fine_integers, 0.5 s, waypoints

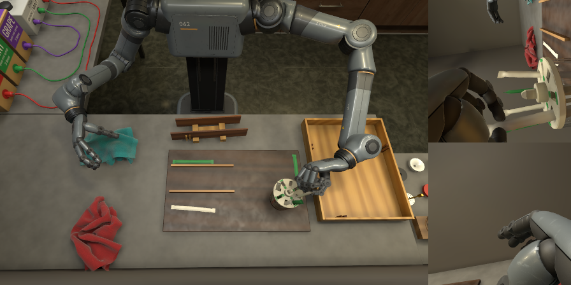R 524 -310 188, 36 81 -47, 92 -23 32, 96, tips 17 -13 122, 29 106 123, 6 107 125, -18 107 121. L 665 321 188, 84 -33 -43, 22 93 -29, 1, tips 17 -33 108, 25 -56 109, 6 -44 69, -13 -42 61. Base. Camera 843 26 945, -41 1 -91, -1 100 2
52414,-31044,18785,-17408,-16482,-13337,9600,1683,-1271,12193,2906,10595,12350,560,10699,12462,-1797,10678,12109,66482,32144,18766,527,20411,-4419,55,1714,-3306,10768,2478,-5644,10925,560,-4376,6855,-1335,-4163,6104,0,0,0

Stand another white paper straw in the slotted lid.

52397,-31067,18791,-17403,-16486,-13337,9600,1682,-1267,12195,2905,10594,12350,560,10697,12462,-1797,10676,12109,66355,31841,17685,699,20239,-4148,0,1801,-3661,10610,2474,-5302,10723,560,-4376,6866,-1337,-4161,6113,1,0,2
